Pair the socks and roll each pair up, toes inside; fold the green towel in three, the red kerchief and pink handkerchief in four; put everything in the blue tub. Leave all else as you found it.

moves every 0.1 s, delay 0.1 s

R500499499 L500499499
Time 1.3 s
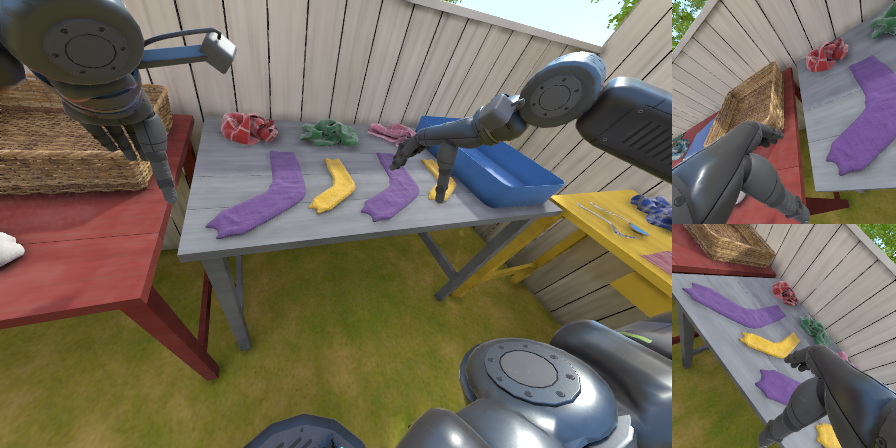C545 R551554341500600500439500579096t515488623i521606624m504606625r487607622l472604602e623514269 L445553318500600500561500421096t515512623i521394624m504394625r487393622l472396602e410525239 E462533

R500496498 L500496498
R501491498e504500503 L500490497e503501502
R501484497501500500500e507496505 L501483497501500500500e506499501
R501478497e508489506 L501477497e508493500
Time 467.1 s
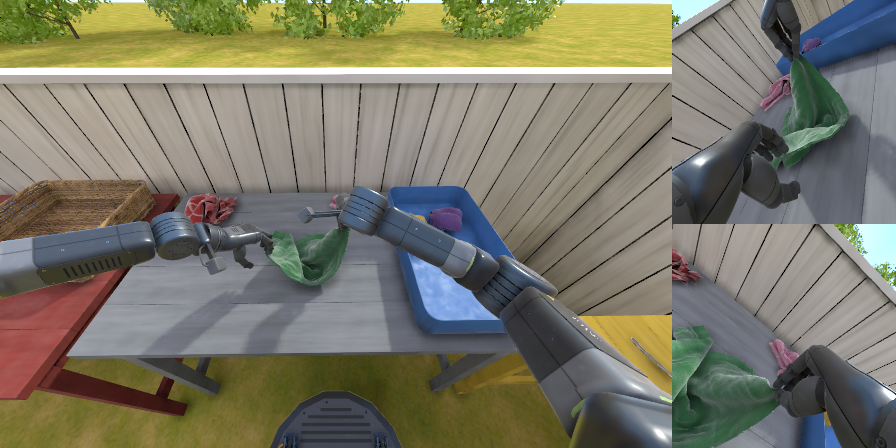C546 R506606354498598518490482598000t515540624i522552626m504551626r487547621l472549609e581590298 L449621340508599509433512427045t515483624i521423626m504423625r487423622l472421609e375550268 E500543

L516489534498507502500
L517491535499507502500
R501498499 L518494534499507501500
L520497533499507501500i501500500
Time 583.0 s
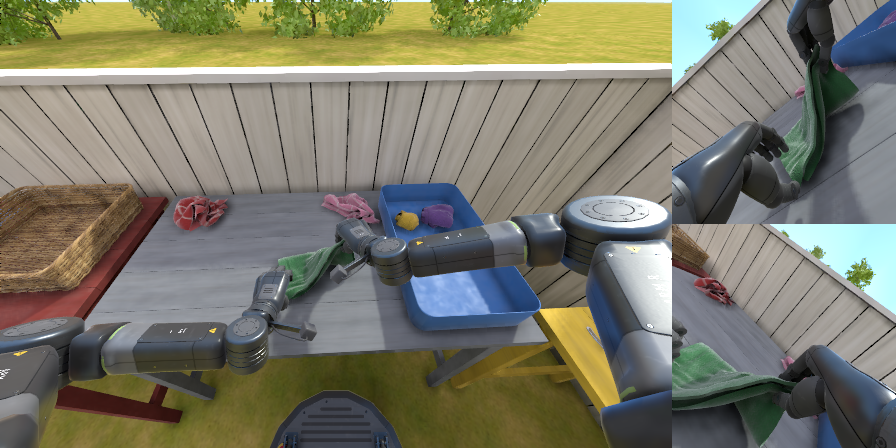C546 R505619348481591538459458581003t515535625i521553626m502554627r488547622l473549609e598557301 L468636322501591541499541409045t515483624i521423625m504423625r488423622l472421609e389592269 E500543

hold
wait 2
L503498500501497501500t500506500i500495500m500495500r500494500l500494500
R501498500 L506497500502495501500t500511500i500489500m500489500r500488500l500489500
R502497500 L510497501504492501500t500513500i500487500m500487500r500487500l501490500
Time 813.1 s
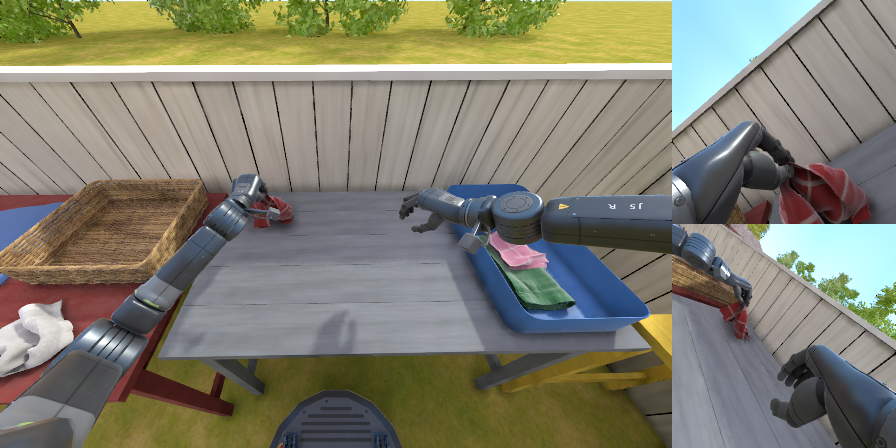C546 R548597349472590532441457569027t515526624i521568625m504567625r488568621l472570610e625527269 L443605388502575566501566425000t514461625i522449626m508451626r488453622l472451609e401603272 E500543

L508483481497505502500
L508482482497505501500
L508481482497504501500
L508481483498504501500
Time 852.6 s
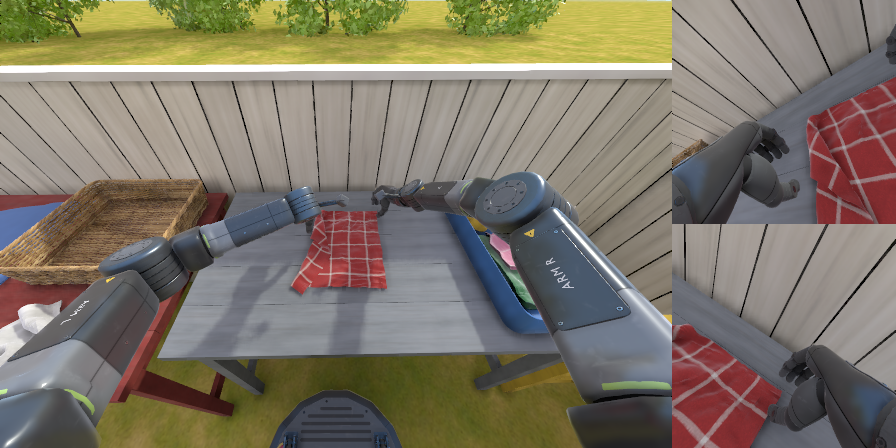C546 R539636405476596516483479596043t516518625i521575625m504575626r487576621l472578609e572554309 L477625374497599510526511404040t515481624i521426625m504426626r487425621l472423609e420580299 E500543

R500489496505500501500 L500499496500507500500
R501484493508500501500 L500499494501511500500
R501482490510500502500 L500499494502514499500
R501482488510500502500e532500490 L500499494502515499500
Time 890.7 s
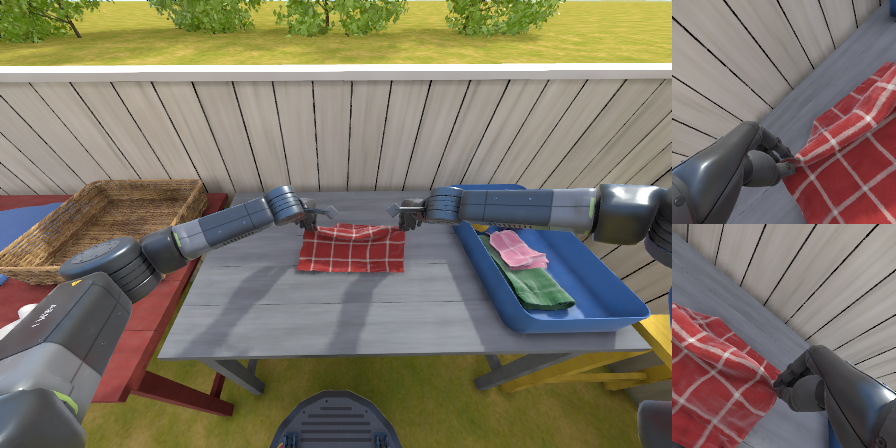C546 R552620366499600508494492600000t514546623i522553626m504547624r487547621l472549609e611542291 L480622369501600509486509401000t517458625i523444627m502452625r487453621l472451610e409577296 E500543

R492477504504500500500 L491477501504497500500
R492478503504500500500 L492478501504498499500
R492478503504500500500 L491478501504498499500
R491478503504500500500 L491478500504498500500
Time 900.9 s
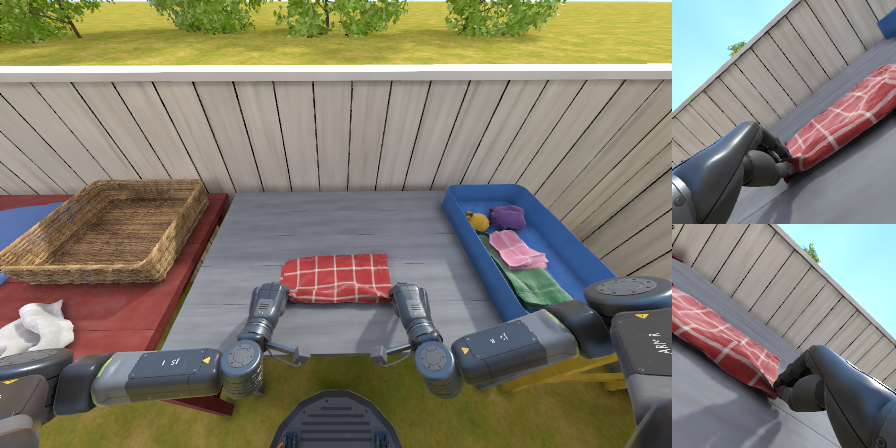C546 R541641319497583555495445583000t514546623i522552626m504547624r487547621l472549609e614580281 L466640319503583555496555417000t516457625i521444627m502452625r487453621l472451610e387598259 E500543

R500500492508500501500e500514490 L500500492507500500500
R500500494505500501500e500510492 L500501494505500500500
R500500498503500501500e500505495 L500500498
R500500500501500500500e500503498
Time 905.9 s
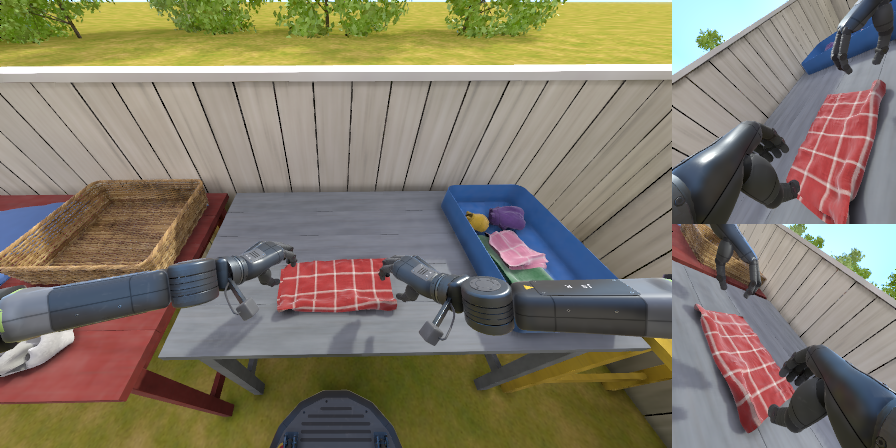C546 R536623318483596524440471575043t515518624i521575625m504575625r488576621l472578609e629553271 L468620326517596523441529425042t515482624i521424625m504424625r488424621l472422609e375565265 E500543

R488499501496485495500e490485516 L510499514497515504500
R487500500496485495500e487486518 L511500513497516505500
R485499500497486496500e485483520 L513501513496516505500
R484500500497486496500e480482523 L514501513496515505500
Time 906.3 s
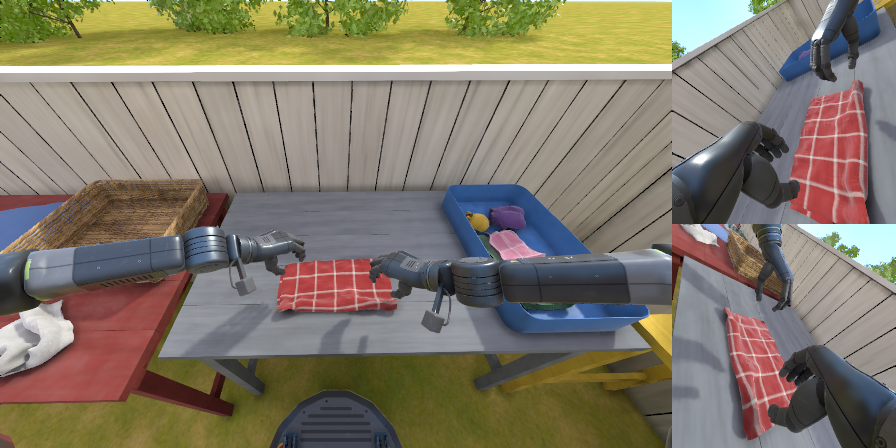C546 R531623318485598514424480562043t515518624i521575625m504575625r488576621l472578609e624546277 L472620332515598515424521439042t515482624i521424625m504424625r488424621l472422609e379558275 E500543

R483500500496485495500e476479524 L515501513496515505500e524482528
R482500500496485495500e471474526 L516501512497516505500e525488526
R481499499497486495500e465470526 L517501510497516505500e524497523
R480500498497485495500e458467526 L518503508497515505500e524506521
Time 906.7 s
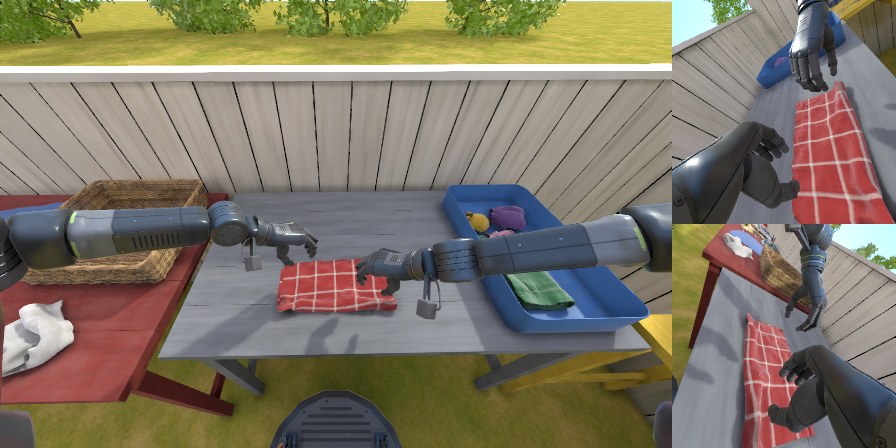C546 R524624318490599506411488545043t515518624i521575625m504575625r488576621l472578609e614537287 L478621338511599506411512456042t515482624i521424625m504424625r488424621l472422609e389550287 E500543

R479501498497485496500 L519503506498514504500e524510519
R481502499499488497500 L518504504499512502500e520509515
R484505498500491498500e461482515 L515506502499510502500
R484507498500493498500e484506511 L514506502500508502500
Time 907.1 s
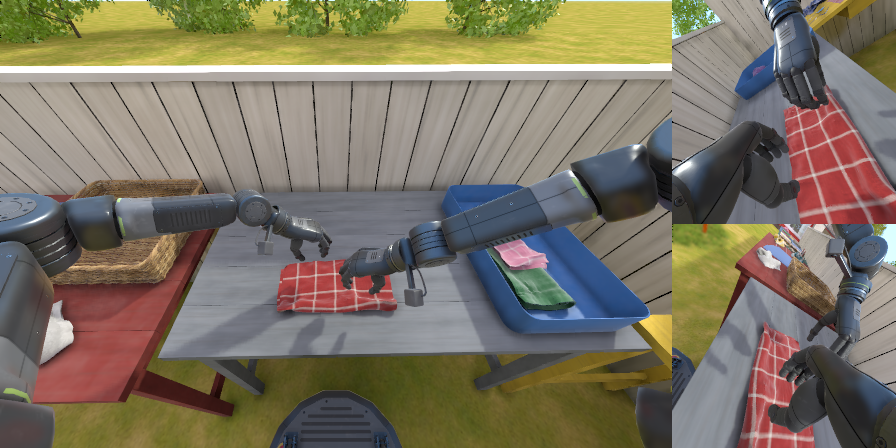C546 R516624317495600502404495526043t515518624i521575625m504575625r488576621l472578609e595523297 L486623341506600501403506475042t515482624i521424625m504424625r488424621l472422609e398553294 E500543

R484505499500492498500e515541506 L516506503500507502500
R480510496499488498500e519557507 L522512503500509502500e512505505
R477512495499485497500e499546511 L528515504500512503500e531516515
R476511496500487498500e484527512 L525515503500511503500e531516514
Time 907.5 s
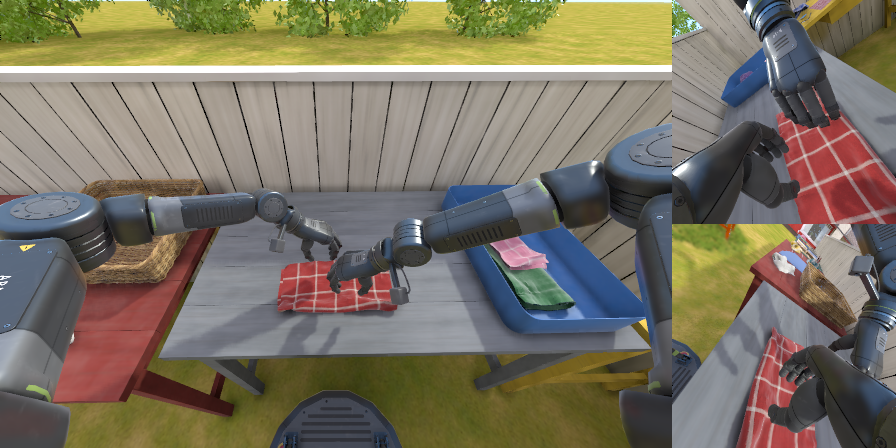C546 R509628317498600501401498514043t515518624i521575625m504575625r488576621l472578609e595535301 L492627343503600500401503487042t515482624i521424625m504424625r488424621l472422609e406556299 E500543

R480508497500491498500 L517511502499508502500
R489504497500496499500 L508504500500504501500
hold
hold
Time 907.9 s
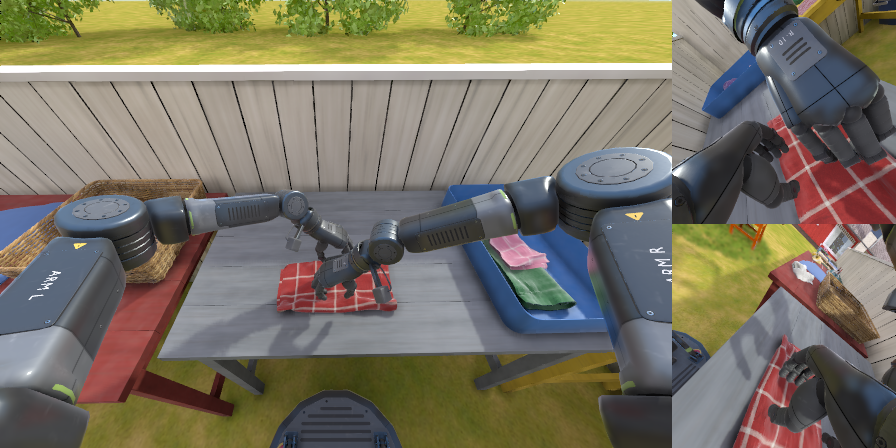C546 R501632315501600500400501500043t515518624i521575625m504575625r488576621l472578609e589542304 L500632343500600499400500499042t515482624i521424625m504424625r488424621l472422609e416561303 E500543

hold
hold
hold
hold
hold
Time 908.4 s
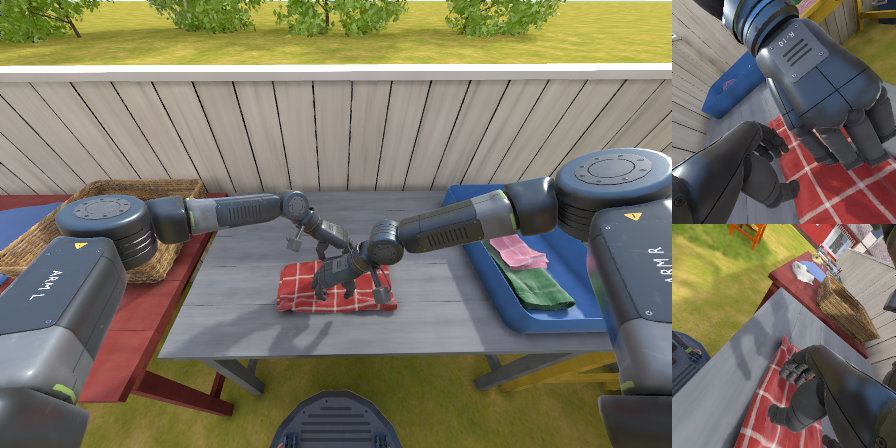C546 R501632315501600500400501500043t515518624i521575625m504575625r488576621l472578609e589542304 L500632343499600499400499499042t515482624i521424625m504424625r488424621l472422609e416560303 E500543

hold
R500502499
R500505499500499500500
R500509498
R499511497
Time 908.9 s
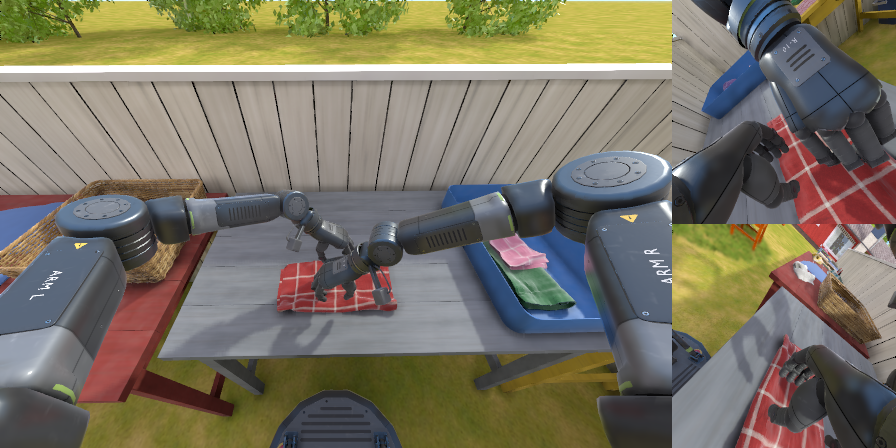C546 R501633315501600500400501499043t515518624i521575625m504575625r488576621l472578609e589543305 L500632343499600499400499499042t515482624i521424625m504424625r488424621l472422609e416560303 E500543

R499512497
R499512498
R500512499
R500512499
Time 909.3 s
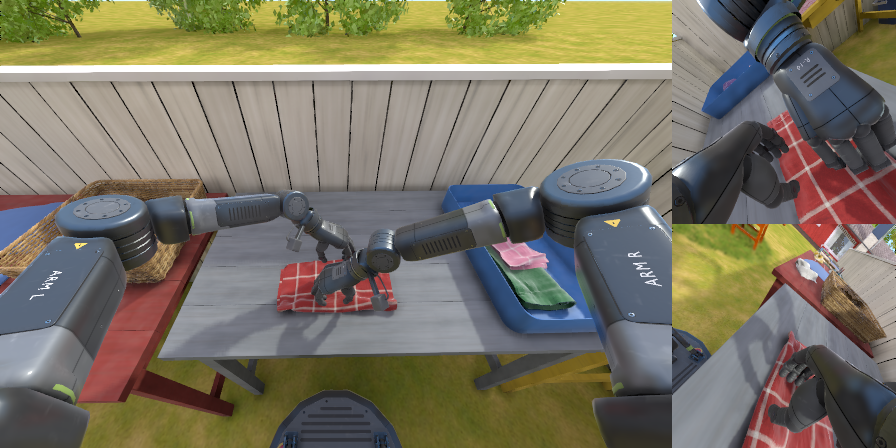C546 R500639315501600500400501499043t515518624i521575625m504575625r488576621l472578609e588547305 L500632343499600499400499499042t515482624i521424625m504424625r488424621l472422609e416560303 E500543

R500509499
R500507499e498503501
Re497500501
hold
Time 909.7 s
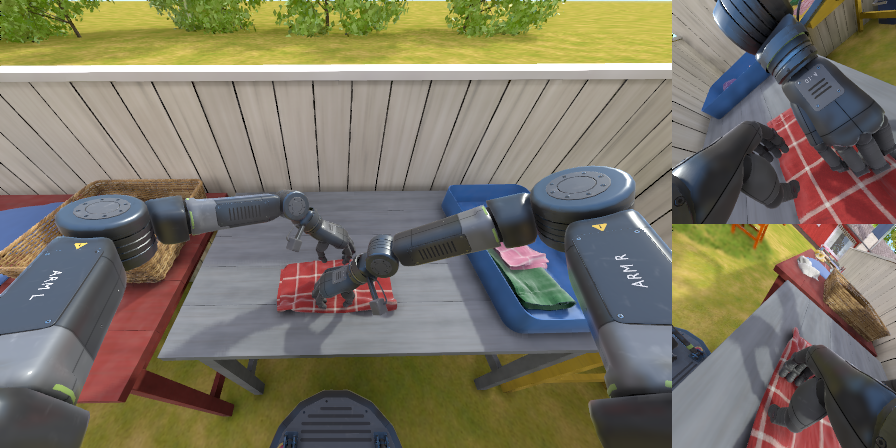C546 R500643315501600500400501499043t515518624i521575625m504575625r488576621l472578609e587549306 L500632343499600499400499499042t515482624i521424625m504424625r488424621l472422609e416560303 E500543

hold
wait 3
R500499498
hold
hold
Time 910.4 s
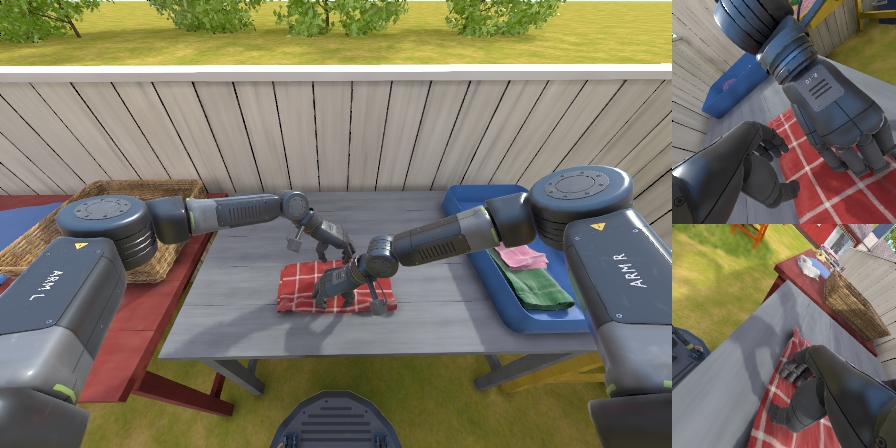C546 R500643315501600500400501499043t515518624i521575625m504575625r488576621l472578609e586549306 L500632344499600499400499499042t515482624i521424625m504424625r488424621l472422609e416561303 E500543

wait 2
R500501499
R500502499
R500503499
R500502499
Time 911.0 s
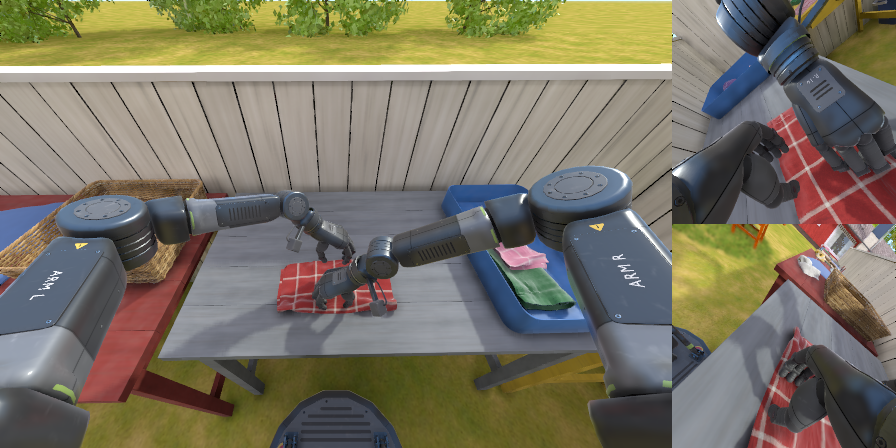C546 R501644315501600500400501499043t515518624i521575625m504575625r488576621l472578609e586550306 L500632344499600499400499499042t515482624i521424625m504424625r488424621l472422609e416561303 E500543

R500502499
R500503499
hold
Ri501501501
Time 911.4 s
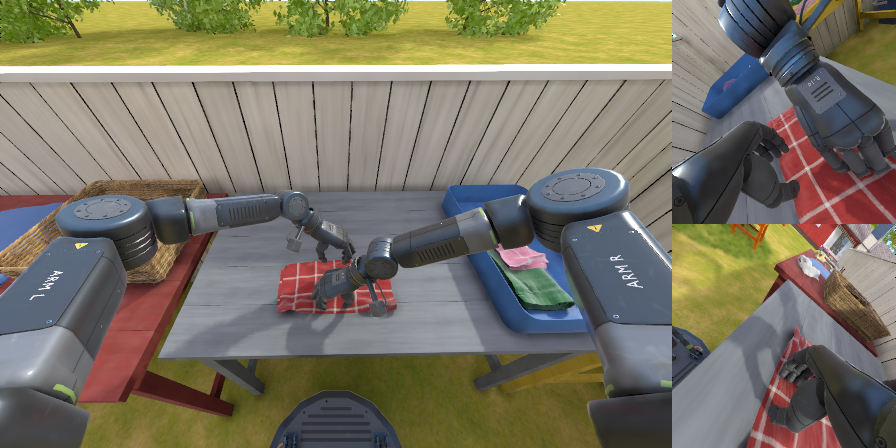C546 R500644315500600500400500499042t515517624i521574625m504575625r488576621l472578609e586550306 L500632344499600499400499499042t515482624i521424625m504424625r488424621l472422609e416561304 E500543

Rm500501501
Rt500501501i501502501
Rt500505500i500496500m500496500r500495500l500494500
Ri500495500m500495500
Rt500506500i500494500m500495500r500495500
Rt500505500i500494500m500495500r500495500l500495500
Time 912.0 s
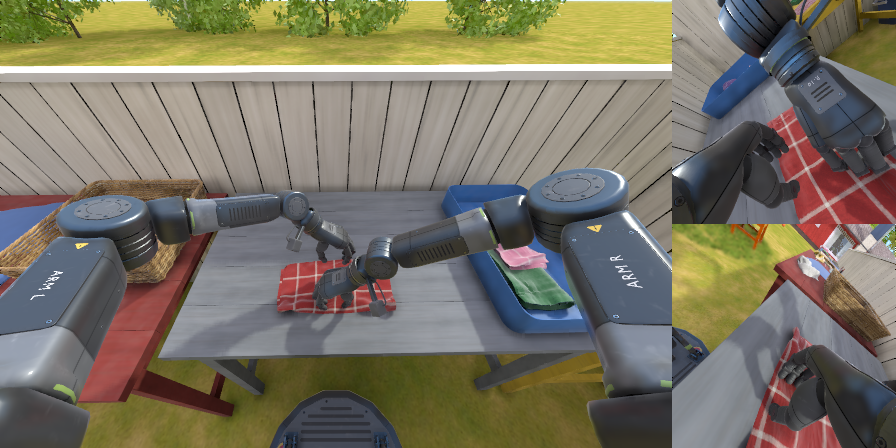C546 R500644315500600500400500499038t515519624i521572626m504572625r488572621l472574609e586550306 L500632344499600499400499499042t515482624i521424625m504424625r488424621l472422609e416561304 E500543

R502502498t500505500i500494500m500495500r500495500l500495500
Rt500505500i500494500m500495500r500495500l500495500
Rt500506500i500494500m500495500r500495500l500495500
Rt500505500i500494500m500495500r500495500l500495500
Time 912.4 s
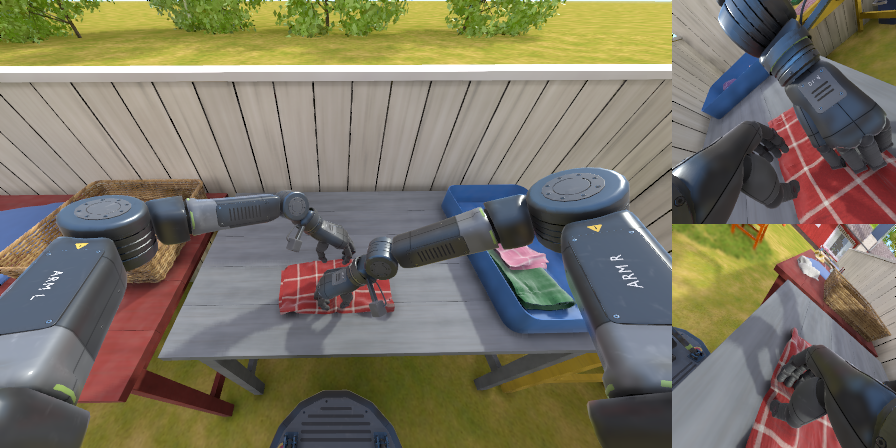C546 R500644315500600500400500499026t515525625i521565626m504566625r488566621l472568609e586550306 L500632344499600499400499499042t515482624i521424625m504424625r488424621l472422609e416561304 E500543

Rt500506500i500494500m500495500r500495500l500495500
R501502499t500506500i500494500m500495500r500495500l500495500
Rt500506499i500494499m500495500r500495500l500495500
Rt500507499i500494499m500495500r500495500l500495500
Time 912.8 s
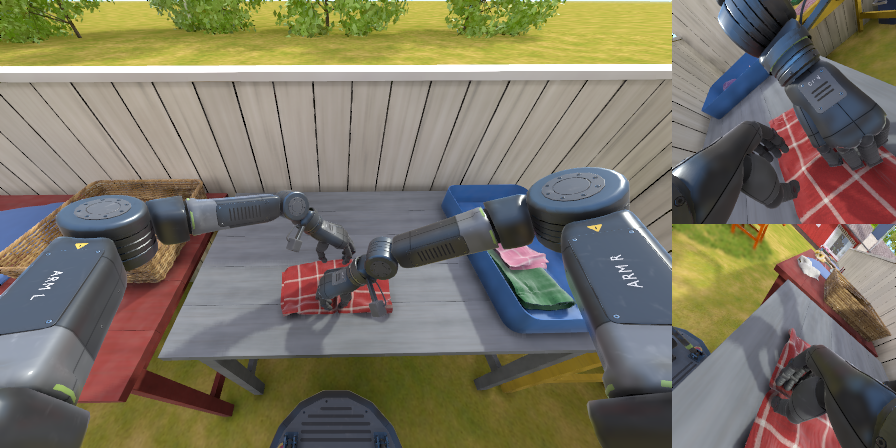C546 R500644315500600500400500499014t515530625i521558626m504560625r488560622l472561609e586550306 L500632344499600499400499499042t515482624i521424625m504424625r488424621l472422609e416561304 E500543

Rt500506500i500494500m500495500r500495500l501495500
Rm500495500r500495500l501495500
Rt500506500i500494500m500495500r500495500l500495500
Rt500508499i500493498m500495500r500495500l500495500
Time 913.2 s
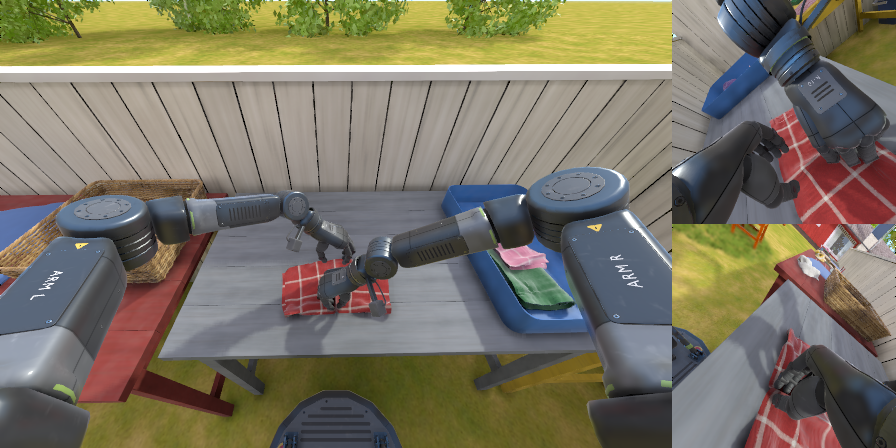C546 R500644315501600500400501499005t515534625i521554626m504554626r488554622l473555609e586550306 L500632344499600499400499499042t515482624i521424625m504424625r488424621l472422609e416561304 E500543

Rt500503499m500494500r500495500l500495500 L500499499
R501502499m500494500r500495500
Rt501513496i499495498m500497498
Rt503527490i498489495m501495496
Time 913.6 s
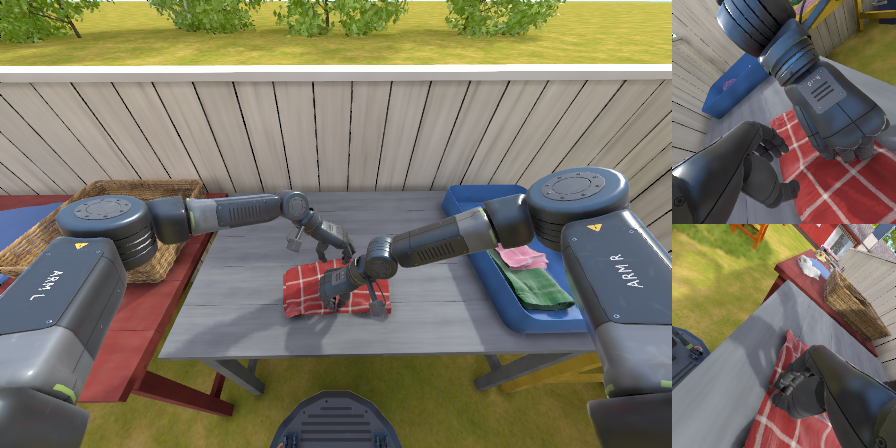C546 R500644315501600500400501499002t514534625i522550625m504550626r488548622l472550609e586550306 L500632344499600499400499499042t515482624i521424625m504424625r488424621l472422609e416561304 E500543

Rt505538483i498483492m501493495
Rt505540481i498480491m501492495
hold
R500501499
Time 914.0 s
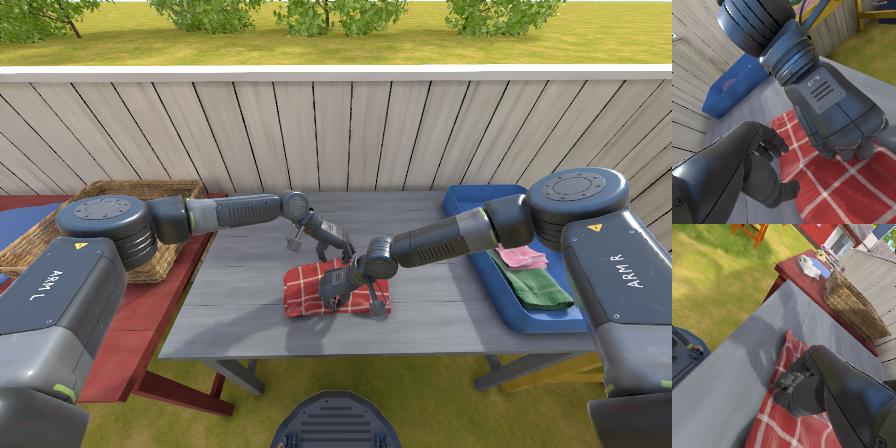C546 R500644315501600500400501499000t514537625i520551626m504550625r488547622l472549609e586550306 L500632344499600499400499499042t515482624i521424625m504424625r488424621l472422609e416561304 E500543

Rt506539480i498479490m501490495
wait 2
R500500498
R500499498
R500498498
R500495499
R500492499
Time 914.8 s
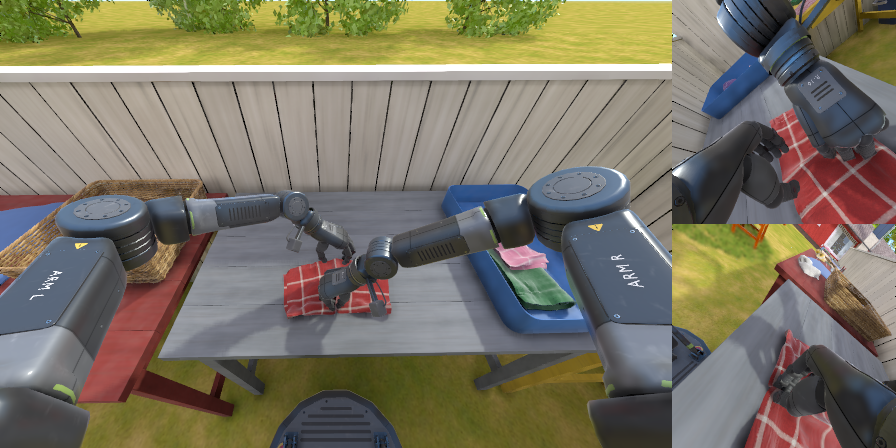C546 R500644315501600500400501499000t515537625i522550626m505550625r488548622l472549609e586550306 L500632343499600499400499499042t515482624i521424625m504424625r488424621l472422609e416561303 E500543

R500489499
R500488499
R500488499
R500489499
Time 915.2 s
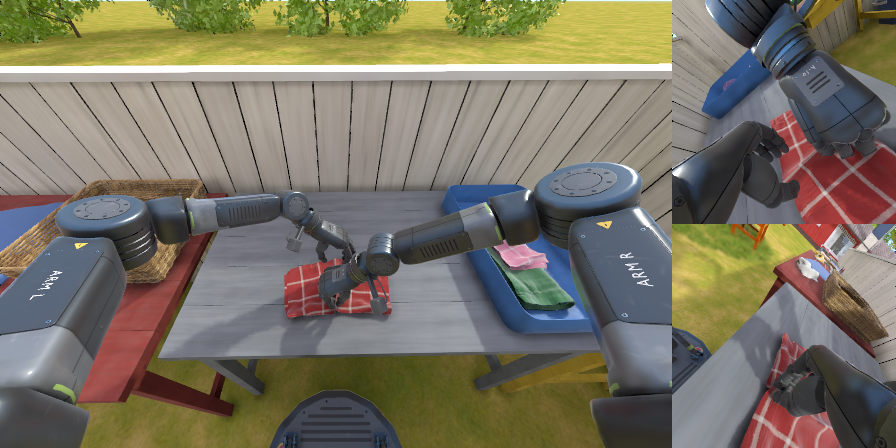C546 R500640315501600500400501499000t515537625i522550626m505550625r488548622l472549609e587548306 L500632343499600499400499499042t515482624i521424625m504424625r488424621l472422609e416560303 E500543

R500492499
hold
R500498499
hold
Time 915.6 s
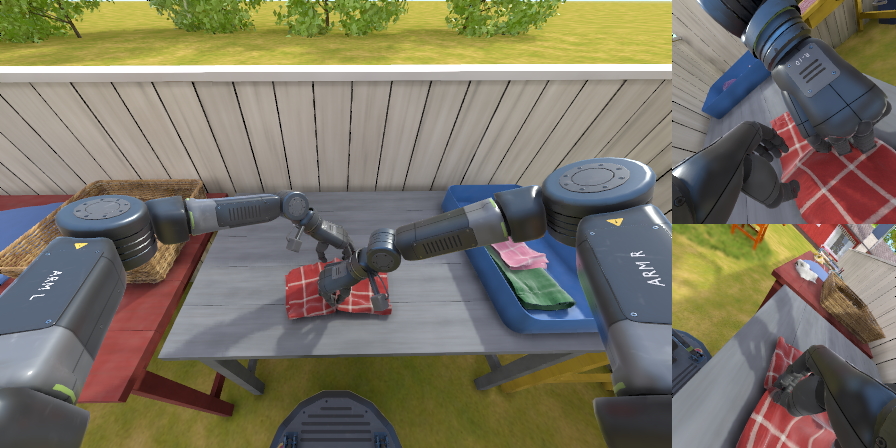C546 R500637315501600500400501499000t515537625i522550626m505550625r488548622l472549609e588546305 L500632343499600499400499499042t515482624i521424625m504424625r488424621l472422609e416561303 E500543

hold
L500501499
L500503498
L499507498
L499510497501501500500
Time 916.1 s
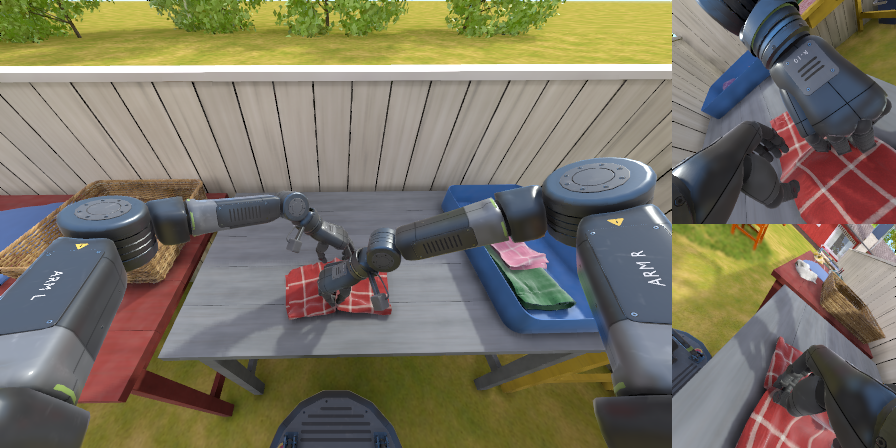C546 R500637315501600500400501499000t515537625i522550626m505550625r488548622l472549609e588546305 L500633343500600499400500499042t515482624i521424625m504424625r488424621l472422609e416561303 E500543

L499512498
L500512498
L500512499
L500512499
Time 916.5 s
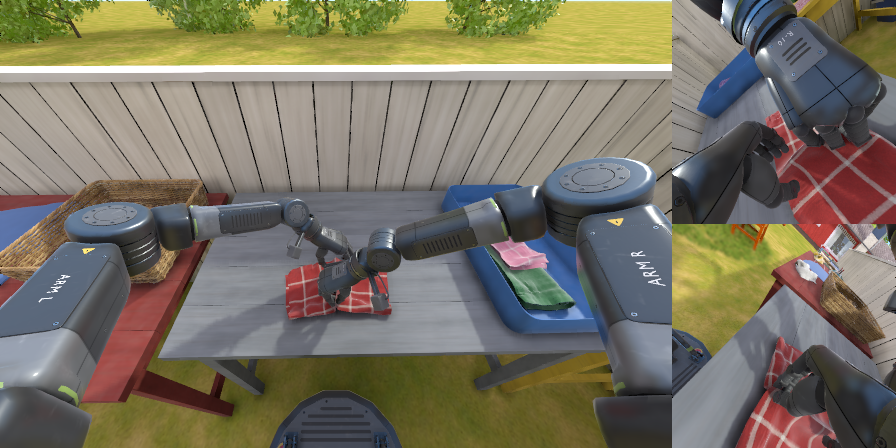C546 R500637315501600500400501499000t515537625i522550626m505550625r488548622l472549609e588546305 L500638343499600500400499500042t515482624i521424625m504424625r488424621l472422609e416564303 E500543

L500510499
L500508499
L500505499
hold
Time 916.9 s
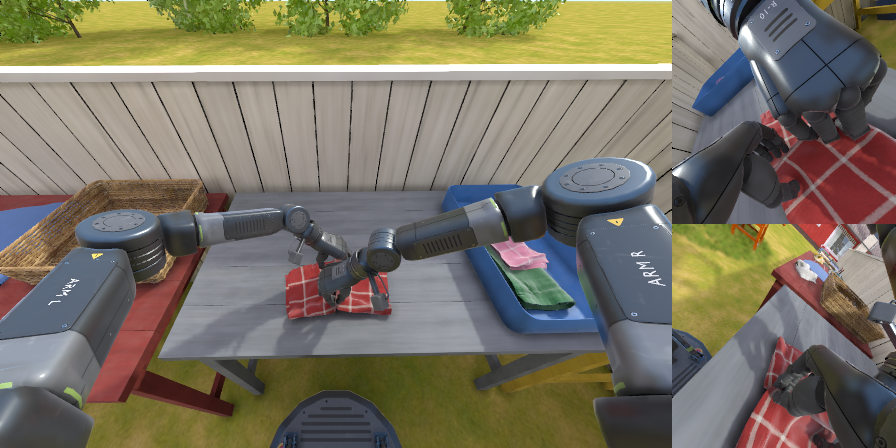C546 R500637315501600500400501499000t515537625i522550626m505550625r488548622l472549609e588546305 L500642343499600500400499500042t515482624i521424625m504424625r488424621l472422609e417567303 E500543

hold
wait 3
L501498498
hold
hold
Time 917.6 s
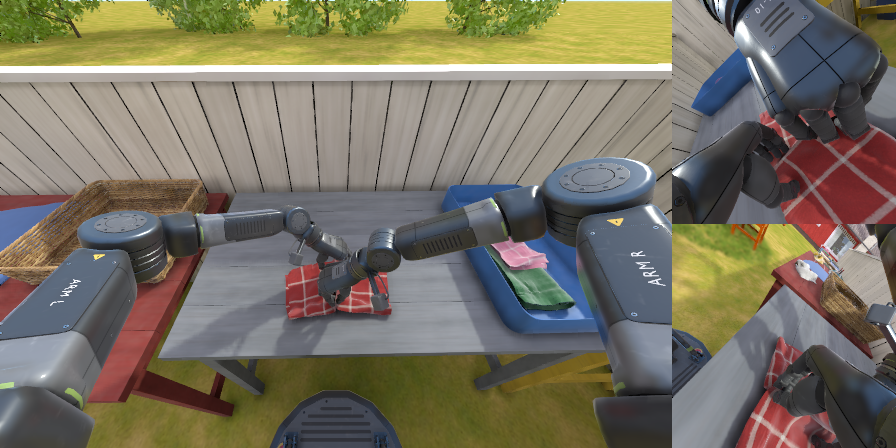C546 R500637315501600500400501499000t515537625i522550626m505550625r488548622l472549609e588546305 L500643343500600500400500500042t515482624i521424625m504424625r488424621l472422609e417568303 E500543

hold
L500500500
L500501500
L500502499
L500502498
L500502499
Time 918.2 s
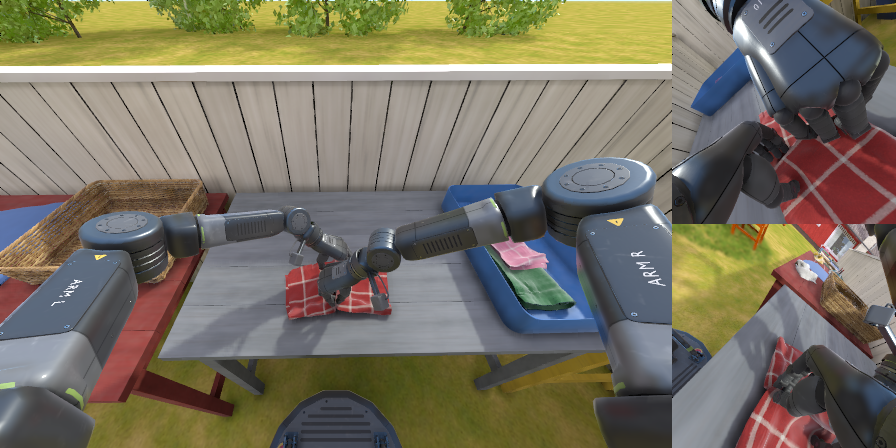C546 R500637315501600500400501499000t515537625i522550626m505550625r488548622l472549609e588546305 L500644343500600500400500500042t515482624i521424625m504424625r488424621l472422609e418568303 E500543

L500502499
hold
L499502499
Li501500500
hold
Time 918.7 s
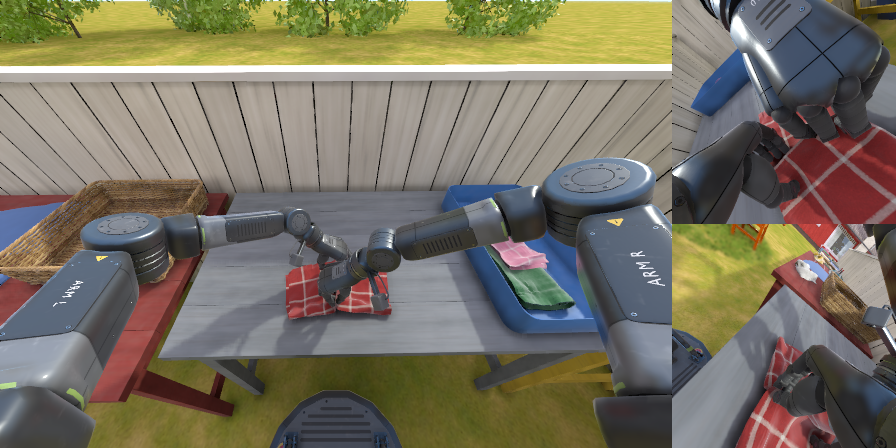C546 R500637315501600500400501499000t515537625i522550626m505550625r488548622l472549609e588546305 L500644343500600500400500500042t515482624i521425625m504425625r488424621l472422609e418569303 E500543

hold
Lt500499500i500501500r500501500l500502500
L499503498t500495500i500505500m500504500r500504500l500506500
hold
Lm500504500r500505500l500506500
Lt500496500i500505500m500504500r500504500l500505500
Lm500504500r500504500l500505500
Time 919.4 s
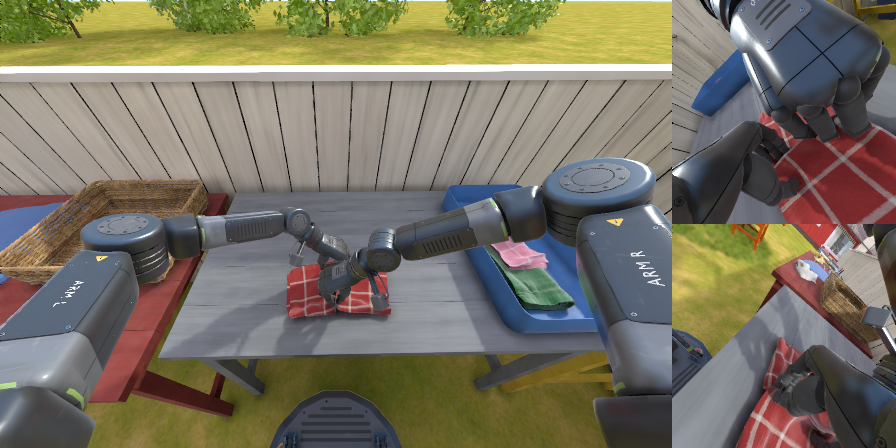C546 R500637315501600500400501499000t515537625i522550626m505550625r488548622l472549609e588546306 L500644343500600500400500500035t515478624i521428625m504429625r488429621l472428609e418569303 E500543

Lt500496500i500505500m500504500r500504500l500505500
Lt500496500i500505500m500504500r500504500l500505500
L499502499t500496500i500505500m500504500r500504500l500505500
Lt500495500i500505500m500504500r500504500l500505500
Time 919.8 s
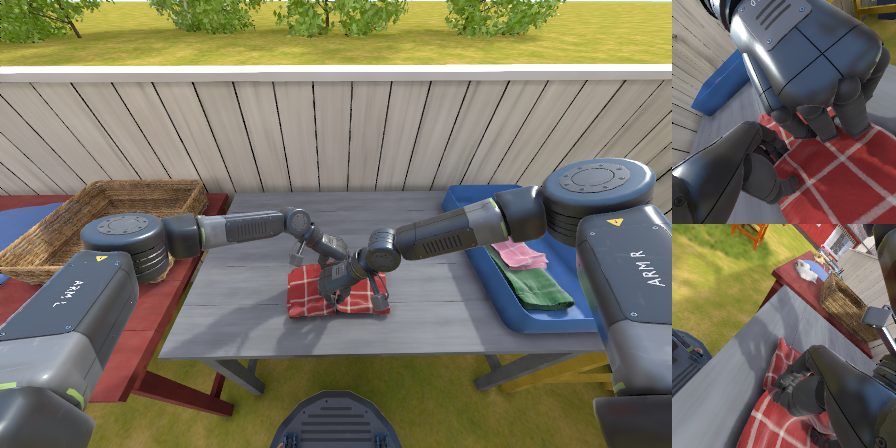C546 R500637315501600500400501499000t515537625i522550626m505550625r488548622l472549609e588546306 L500644343500600500400500500027t515475624i521433625m504433625r488434621l472435609e418569303 E500543

L499502499500500501500t500495500i500505500m500504500r500504500l500505500
Lt500495500i500505500m500504500r500504500l501505500
Lt500495500i500505500m500504501r500504500l501505500
L498503499t500495500i500505500m500504501r500504500l500505500
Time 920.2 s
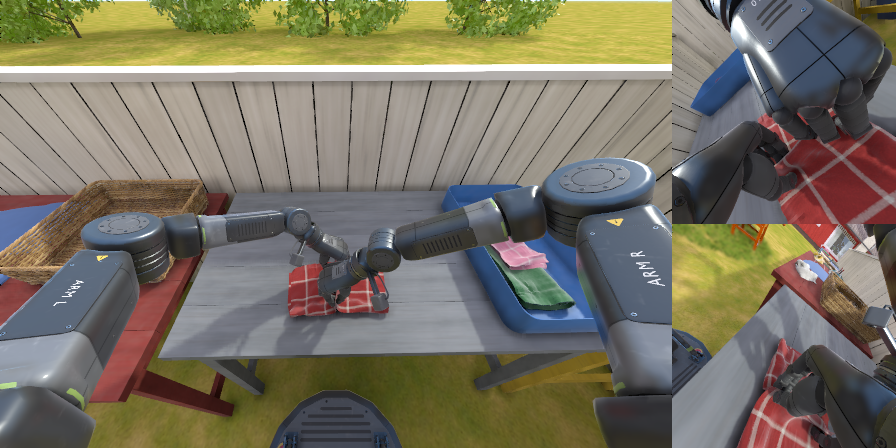C546 R500637315501600500400501499000t515537625i522550626m505550625r488548622l472549609e588546305 L500644343500600500400500500017t515470625i521438625m504438625r488439621l472441609e418569303 E500543

Lt500494500i500506500m500505500r500504500l500505500
Lt500494500i500506500m500506500r500504500l500505500
L498503499t500494500i500507500m500506500r500505500l500505500
Lt500493499i500508499m500506499r500505500l500504500
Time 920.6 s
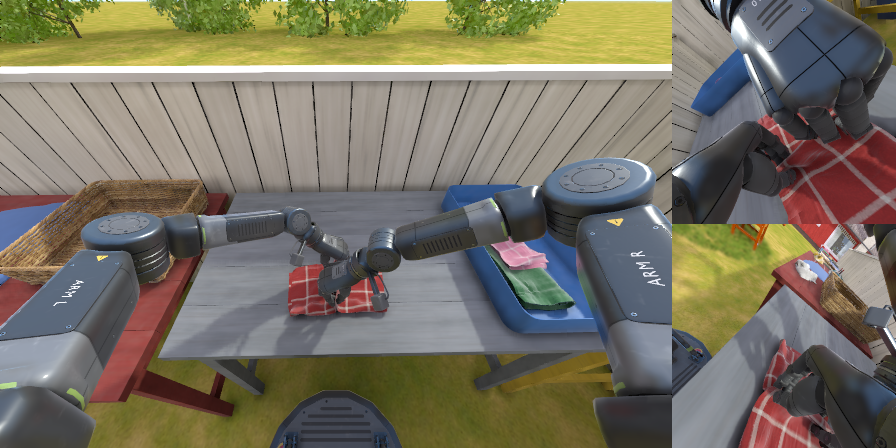C546 R500637315501600500400501499000t515537625i522550626m505550625r488548622l472549609e588546306 L500644343500600500400500500008t515466625i521443626m504443626r488443621l472447609e418569303 E500543

R500499499 L498503498t500492499i500509498m500506499r500505500
Lt500496499i500506498m500507499r500505500
Rr500499499 Lt501486496i499509497m500504498r500506500
L497503499t502472490i498516494m501508496r500504500
